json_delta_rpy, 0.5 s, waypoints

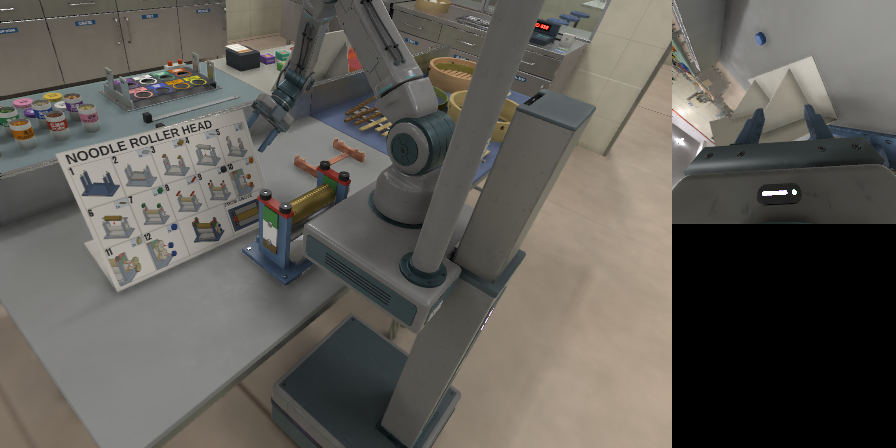R 534 32 154, 1 77 -64, -50 -55 -67, 58. Base. Camera -248 714 717, 44 -64 -63, -76 -64 12

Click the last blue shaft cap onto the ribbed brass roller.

{"arm": {"position": {"x": 53.9, "y": 66.7, "z": -13.2}, "rotation": {"roll": -16.0, "pitch": -27.6, "yaw": 34.0}}, "base": {"forward": -0.1, "left": 0.0, "turn_left": 0.0}}
